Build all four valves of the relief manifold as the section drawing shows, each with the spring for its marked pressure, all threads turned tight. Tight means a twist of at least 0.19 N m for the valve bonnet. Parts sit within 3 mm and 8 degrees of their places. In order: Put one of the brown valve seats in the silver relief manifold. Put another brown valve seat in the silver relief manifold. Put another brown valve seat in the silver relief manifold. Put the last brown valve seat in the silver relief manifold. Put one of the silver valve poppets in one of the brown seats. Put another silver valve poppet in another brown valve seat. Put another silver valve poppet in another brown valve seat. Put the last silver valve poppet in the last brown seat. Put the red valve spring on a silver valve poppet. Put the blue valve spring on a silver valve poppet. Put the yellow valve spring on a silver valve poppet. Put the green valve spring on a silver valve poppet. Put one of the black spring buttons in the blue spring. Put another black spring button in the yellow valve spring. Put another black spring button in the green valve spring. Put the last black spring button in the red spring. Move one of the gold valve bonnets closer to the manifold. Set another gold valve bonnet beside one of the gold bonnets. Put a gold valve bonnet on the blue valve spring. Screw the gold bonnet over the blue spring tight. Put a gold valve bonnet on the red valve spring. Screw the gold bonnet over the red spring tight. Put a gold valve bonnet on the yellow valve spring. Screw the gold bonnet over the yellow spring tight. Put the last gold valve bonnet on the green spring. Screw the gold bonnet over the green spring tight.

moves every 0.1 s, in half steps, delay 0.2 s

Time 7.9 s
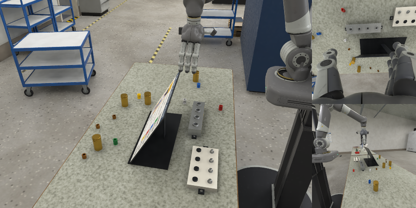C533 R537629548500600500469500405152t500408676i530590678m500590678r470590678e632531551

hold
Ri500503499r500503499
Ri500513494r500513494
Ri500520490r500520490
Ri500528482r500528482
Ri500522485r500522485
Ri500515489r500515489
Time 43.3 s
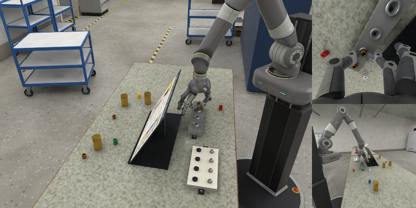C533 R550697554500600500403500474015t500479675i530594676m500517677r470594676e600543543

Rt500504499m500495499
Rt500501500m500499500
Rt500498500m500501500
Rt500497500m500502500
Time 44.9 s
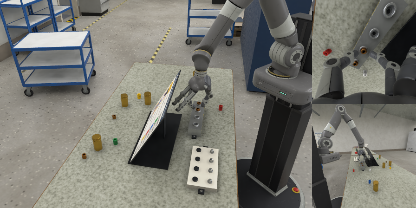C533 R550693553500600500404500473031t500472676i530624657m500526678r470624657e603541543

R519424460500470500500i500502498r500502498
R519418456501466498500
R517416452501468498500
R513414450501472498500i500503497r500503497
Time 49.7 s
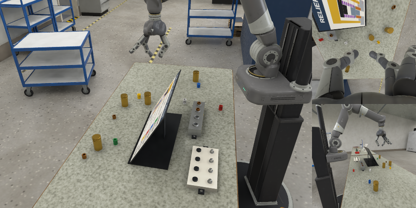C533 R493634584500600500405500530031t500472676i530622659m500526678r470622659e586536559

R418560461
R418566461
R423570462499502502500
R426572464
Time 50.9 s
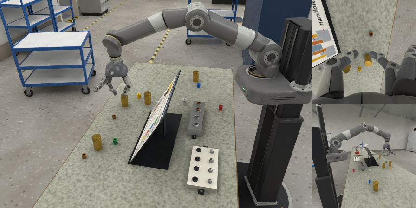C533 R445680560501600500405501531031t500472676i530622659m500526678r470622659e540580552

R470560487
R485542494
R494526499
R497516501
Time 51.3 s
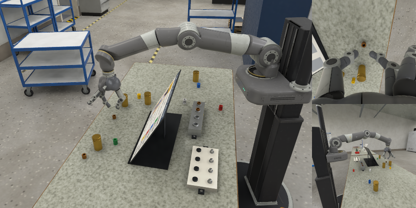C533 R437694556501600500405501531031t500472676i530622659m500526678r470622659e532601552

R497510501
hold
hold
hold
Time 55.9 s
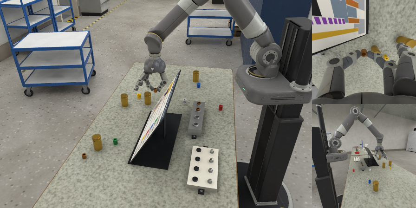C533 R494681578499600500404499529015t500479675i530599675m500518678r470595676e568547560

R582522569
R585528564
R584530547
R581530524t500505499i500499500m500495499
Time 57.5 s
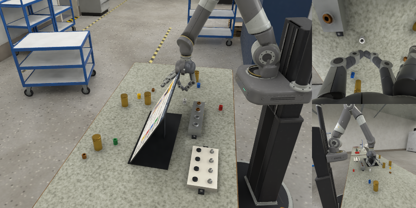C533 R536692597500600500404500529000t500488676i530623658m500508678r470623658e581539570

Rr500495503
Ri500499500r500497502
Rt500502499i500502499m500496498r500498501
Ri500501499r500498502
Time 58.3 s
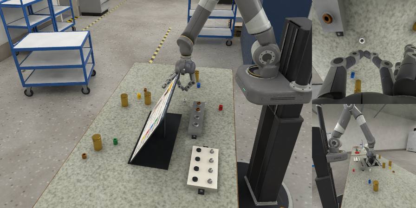C533 R536692597500600500404500529000t500488676i530615665m500508678r470612667e581539570

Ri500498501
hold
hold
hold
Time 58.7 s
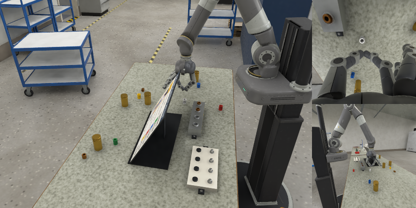C533 R536692597500600500404500529000t500488676i530611668m500508678r470611667e581539570

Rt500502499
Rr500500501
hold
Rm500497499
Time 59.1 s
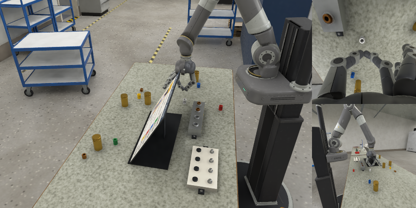C533 R536692597500600500404500529000t500488676i530610668m500508678r470611667e581539570

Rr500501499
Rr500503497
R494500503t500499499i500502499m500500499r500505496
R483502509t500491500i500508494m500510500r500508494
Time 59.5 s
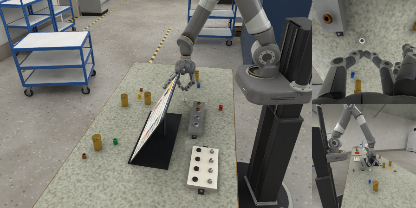C533 R536692597500600500404500529000t500488676i530610668m500508678r470611668e581539570

R465504516500498500500t500484500i500512491m500518500r500510492
R445506526500496500500t500484500i500512491m500519500r500509493
R430508533500494500500m500513500
R417508539500492500500t500494500m500506500
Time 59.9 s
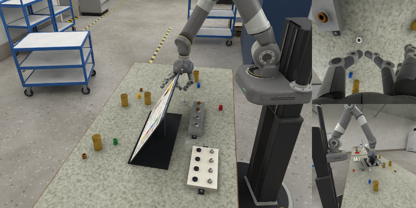C533 R533692599500600500404500528004t500484675i530615665m500512678r470617663e579541571

R412508543500490500500
R411508545499488502500
R410510542499488502500t500501500m500499500
R412510543502490501500t500501500
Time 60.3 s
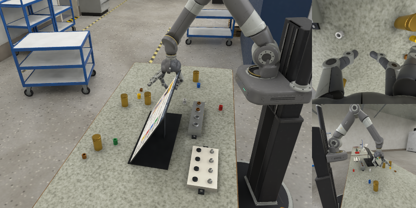C533 R516694606501600500403501523033t500471676i530625657m500527678r470625657e568549575

R410510542502490501500
R410510542501488503500
R415510543501490503500
R418510540501492503500
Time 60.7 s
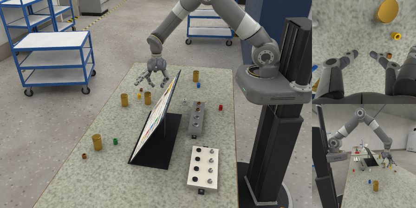C533 R494696617501600500401501514032t500471676i530625657m500527678r470625657e557560581

R431510531501494503500
R449508523501496503500
R467506517
R480504511
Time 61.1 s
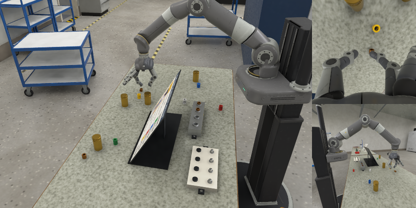C533 R476699625501600500400501507032t500471676i530625657m500527678r470625657e548574586

R487504506
R491502504
hold
hold
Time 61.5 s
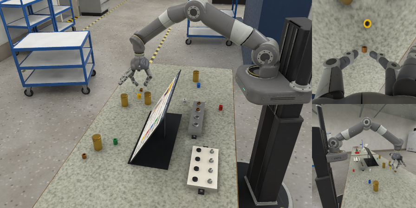C533 R470700628500600500400500506032t500471676i530625657m500527678r470625657e545580588

hold
R501512498
R503524499
R503530499
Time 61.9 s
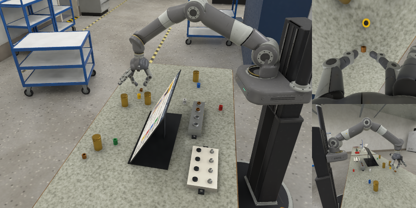C533 R470700628500600500400500506032t500471676i530625657m500527678r470625657e545580588

R500528500
R501524498
R500520500
R500512500
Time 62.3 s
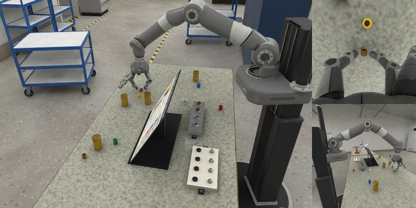C533 R470707628500600500400500506032t500471676i530625657m500527678r470625657e544583589

R500506500
R500504500
R500504500
hold
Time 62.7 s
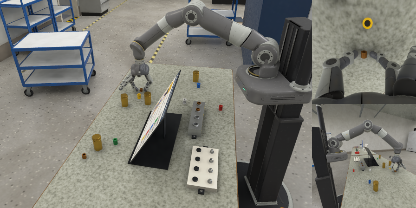C533 R470709628500600500400500506032t500471676i530625657m500527678r470625657e543585589

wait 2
Rt500504500m500495500
hold
Rt500504500
Rt500504500m500495500
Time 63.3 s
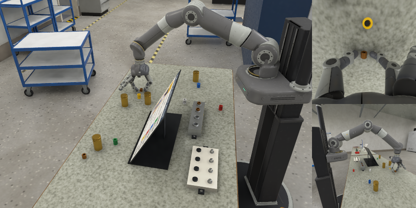C533 R470709628500600500400500506031t500472676i530625657m500526678r470625657e543585589

Rt500504500m500495500
Rt500504500
Rt500504500m500495500
Rt500504500m500495500
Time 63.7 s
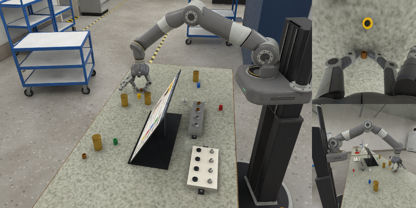C533 R470709628500600500400500506020t500477676i530625657m500520678r470625657e543585589

R500502500t500501500m500496499
Rt500504498i500497503m500492496r500497503
Rt500506497i500493506m500488495r500493506
Ri500492506m500489495r500492506
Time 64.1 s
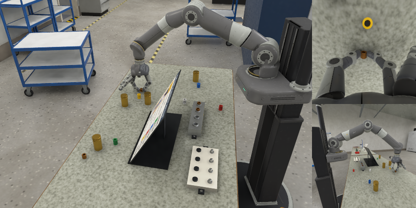C533 R470709628500600500400500506016t500479676i530625657m500518679r470625657e543585589

Rt500508497i500492506m500489496r500492506
Ri500492506r500492506
Ri500492505r500492505
Rt500507498i500492505r500492505
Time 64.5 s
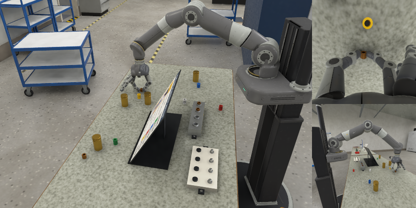C533 R470710628500600500400500506014t500479675i530616664m500516677r470616664e543585589

Ri500492505r500492505
Ri500492505r500492505
Ri500492505r500492505
Ri500492504r500492504
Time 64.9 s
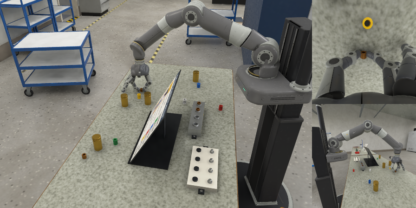C533 R470710628500600500400500506014t500479675i530607670m500516677r470607670e543585589

hold
hold
Ri500496501r500496501
hold
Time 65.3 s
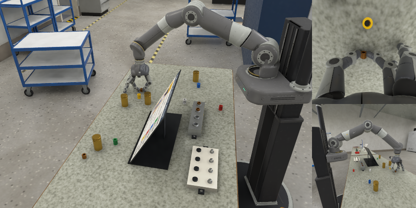C533 R470710628500600500400500506014t500479675i530599674m500516677r470599674e543585589

hold
R500496500
R500492500
R500486500
R500482500
R500480500
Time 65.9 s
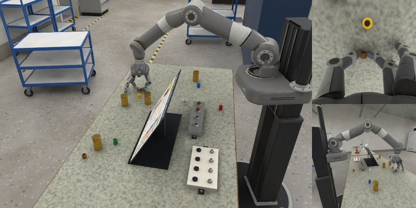C533 R470709628500600500400500506014t500479675i530594676m500516677r470594676e543585589

R500480500
R500486500
R500492500
hold
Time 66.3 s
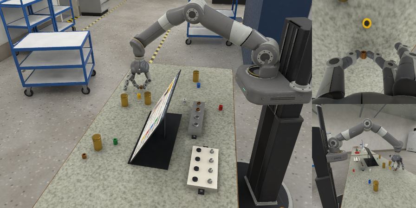C533 R470705628500600500400500506014t500479675i530594676m500516677r470594676e544582589

hold
hold
R502494501487500502500
R503488502475502506500
R502484508469506510500
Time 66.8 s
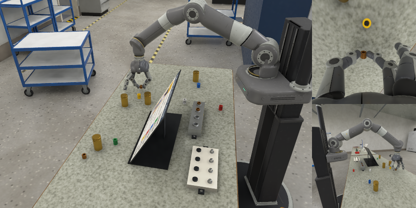C533 R470704628500600500400500506014t500479675i530594676m500516677r470594676e544582589

R501484505467510508500
R501486503468512511500
R501486503467512513500
R503484506469514514500
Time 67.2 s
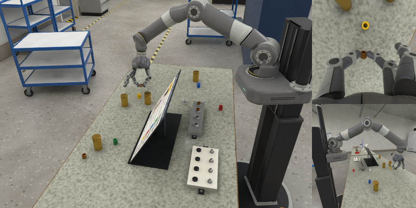C533 R470701628494598479401496511014t500479675i530594676m500516677r470594676e549583600

R503486506469514514500
R503490502469514514500
R503496502470514515500
R502506504472514516500
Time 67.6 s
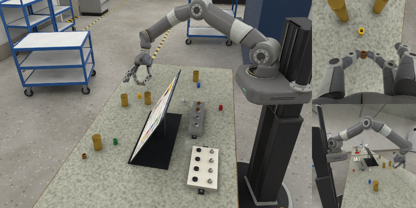C533 R470698628484591461403491520014t500479675i530594676m500516678r470594676e555586612

R502514504471514518500
R503518502471514518500
R503518502473512519500
R502518501473510521500
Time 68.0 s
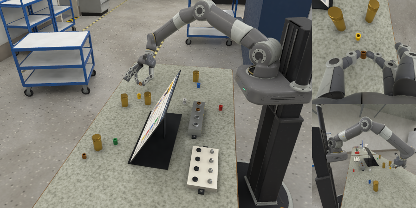C533 R471698628467575443407486534014t500479675i530594676m500516677r470594676e561591623

R502520501474510520500
R503516502479506516500
R502510501486502512500
R500506500491502507500
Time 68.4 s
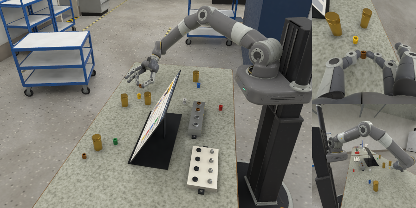C533 R471701628454559434412481544014t500479675i530594676m500516677r470594676e568601633

hold
hold
hold
R502508501
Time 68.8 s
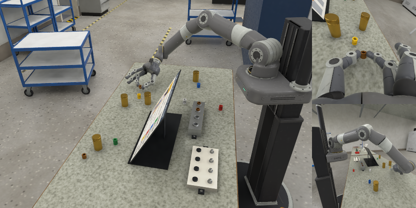C533 R471703629449549429414480548014t500479675i530594676m500516677r470594676e570607636

R503516499
R501520498
R500518500
R500514500
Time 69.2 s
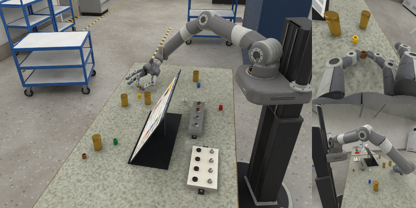C533 R471706629449549429415480548014t500479675i530594676m500516677r470594676e570608636

R500510500
R500506500
R500504500
hold
